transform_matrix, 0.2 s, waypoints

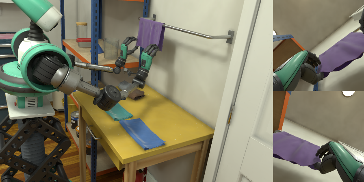R 677 -22 1209, 86 21 46, -45 -11 89, 19, tips 15 31 124, 21 64 125, 4 66 125, -12 61 122, -28 63 109. L 675 192 1204, 88 -1 47, 47 0 -88, 29, tips 15 -25 124, 21 -69 125, 4 -70 125, -12 -69 122, -28 -71 109. Base. Camera -138 -1183 1515, 48 79 -38, 87 -50 7
right matrix: -0.232 -0.447 0.864 0.677 0.973 -0.106 0.207 -0.022 -0.001 0.888 0.459 1.209; gripper: 0.019; thumb: 0.015 0.031 0.124; index: 0.021 0.064 0.125; middle: 0.004 0.066 0.125; ring: -0.012 0.061 0.122; little: -0.028 0.063 0.109
left matrix: -0.009 0.472 0.882 0.675 -1.000 -0.001 -0.009 0.192 -0.003 -0.882 0.472 1.204; gripper: 0.029; thumb: 0.015 -0.025 0.124; index: 0.021 -0.069 0.125; middle: 0.004 -0.070 0.125; ring: -0.012 -0.069 0.122; little: -0.028 -0.071 0.109
base: 0.000 0.000 0.000

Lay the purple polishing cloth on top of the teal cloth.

right matrix: -0.232 -0.447 0.864 0.677 0.973 -0.106 0.207 -0.022 -0.001 0.888 0.459 1.207; gripper: 0.020; thumb: 0.015 0.029 0.125; ring: -0.012 0.065 0.122; little: -0.028 0.067 0.109
left matrix: -0.009 0.472 0.882 0.677 -1.000 -0.001 -0.010 0.192 -0.003 -0.882 0.472 1.203; gripper: 0.023; thumb: 0.015 -0.028 0.124; index: 0.021 -0.066 0.125; middle: 0.004 -0.068 0.125; ring: -0.012 -0.065 0.122; little: -0.028 -0.067 0.109
